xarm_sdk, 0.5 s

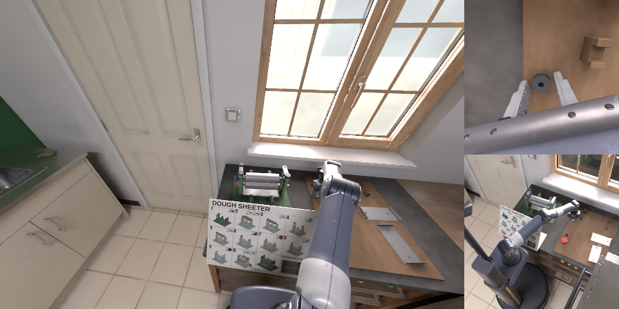R 663 -285 32, 0 1 -100, 34 -94 -1, 40. Base. Camera 28 161 798, 78 8 -61, 10 -99 0
arm.set_servo_cartesian([663.4, -285.1, 31.6, -179.4, 0.0, 20.1])
arm.set_gripper_position(311)
base.move(0.0, 0.0, 0.0)

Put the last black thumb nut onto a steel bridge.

arm.set_servo_cartesian([663.1, -284.6, 25.3, -179.5, -0.1, 20.1])
